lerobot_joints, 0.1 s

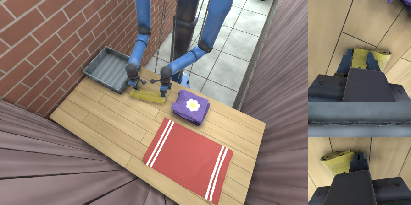R joints -16 2 89 0 -89 96, 439 -114 16, 3 0 -100, -98 -18 -3, 3. L joints -25 -9 101 -6 -85 132, 381 99 19, 15 4 -99, 95 28 15, 37. Torso joints 766. Base. Camera 846 314 977, -35 -23 -91, -50 87 -3
{"right_j1.pos": -15.9, "right_j2.pos": 1.7, "right_j3.pos": 89.5, "right_j4.pos": -0.3, "right_j5.pos": -89.4, "right_j6.pos": 95.5, "right_grip.pos": 3, "left_j1.pos": -25.1, "left_j2.pos": -9.2, "left_j3.pos": 101.0, "left_j4.pos": -5.7, "left_j5.pos": -85.2, "left_j6.pos": 131.5, "left_grip.pos": 39, "t1.pos": 766.2, "forward.pos": 0.0, "left.pos": 0.0, "turn_left.pos": 0.0}

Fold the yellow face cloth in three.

{"right_j1.pos": -15.9, "right_j2.pos": 1.8, "right_j3.pos": 89.0, "right_j4.pos": -0.3, "right_j5.pos": -89.1, "right_j6.pos": 95.5, "right_grip.pos": 6, "left_j1.pos": -25.0, "left_j2.pos": -9.0, "left_j3.pos": 100.4, "left_j4.pos": -5.6, "left_j5.pos": -84.9, "left_j6.pos": 131.4, "left_grip.pos": 39, "t1.pos": 765.9, "forward.pos": 0.0, "left.pos": 0.0, "turn_left.pos": 0.0}
